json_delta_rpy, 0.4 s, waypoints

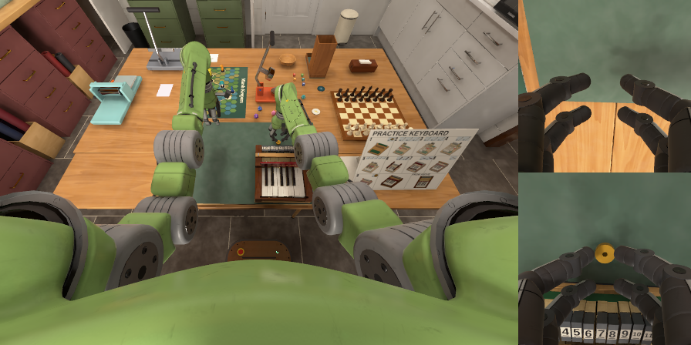R 662 -103 857, 0 0 -100, 8 -100 0, 18, tips 18 -17 147, 18 17 147, -18 17 147, -18 -17 147. L 650 197 998, 0 1 -100, -100 0 0, 27, tips 18 22 147, 18 -21 147, -18 -21 147, -18 22 147. Base. Head 0 63. Camera 99 0 1567, 45 0 -89, 0 -100 0

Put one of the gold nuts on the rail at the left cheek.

{"right": {"position": {"x": 3.4, "y": 0.5, "z": -44.9}, "thumb": {"thumb_x": 0.0, "thumb_y": 0.5, "thumb_z": 0.1}, "index": {"index_x": 0.0, "index_y": -0.5, "index_z": 0.0}, "middle": {"middle_x": 0.0, "middle_y": -0.1, "middle_z": 0.0}, "ring": {"ring_x": 0.0, "ring_y": -0.9, "ring_z": -0.1}}, "left": {"position": {"x": 0.6, "y": 0.4, "z": 0.1}, "rotation": {"roll": 0.1, "pitch": 0.0, "yaw": 0.0}, "grip": 0.22, "thumb": {"thumb_x": 0.0, "thumb_y": -0.2, "thumb_z": 0.1}, "index": {"index_x": 0.0, "index_y": 0.3, "index_z": -0.1}, "middle": {"middle_x": 0.0, "middle_y": 0.6, "middle_z": 0.1}, "ring": {"ring_x": 0.0, "ring_y": 0.7, "ring_z": -0.2}}, "base": {"forward": 0.1, "left": 0.0, "turn_left": 0.0}, "head": {"pan": 0.0, "tilt": -0.2}}
